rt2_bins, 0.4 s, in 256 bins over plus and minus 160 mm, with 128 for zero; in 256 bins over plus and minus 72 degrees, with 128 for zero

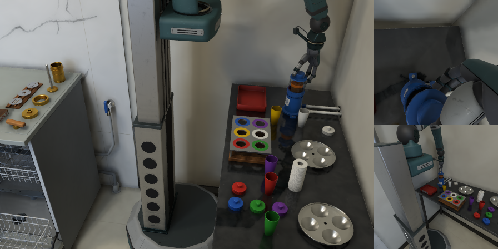R 498 154 1028, -47 -37 -80, 63 49 -60, 68, tips 15 6 124, 21 88 125, 3 89 125. Camera 242 -1271 1766, -13 80 -58, 99 16 0

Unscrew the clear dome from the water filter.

0 125 129 128 128 128 175 66 128 115 128 129 139 128 128 134 128
